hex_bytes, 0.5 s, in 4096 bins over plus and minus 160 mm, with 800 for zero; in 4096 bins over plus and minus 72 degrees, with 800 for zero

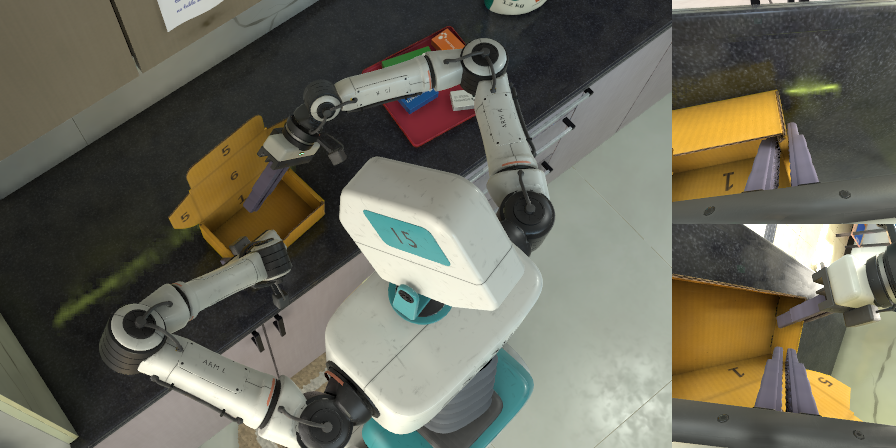R -169 1497 676, -54 69 -48, -48 -72 -49, 5. L -219 1585 591, -39 86 32, -72 -7 -69, 11. Base. Camera 1619, 0 92 39, 100 0 0

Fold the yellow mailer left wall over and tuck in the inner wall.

7D4969BCC7FB7F97FCFBA8047FF807800800800F05800800800
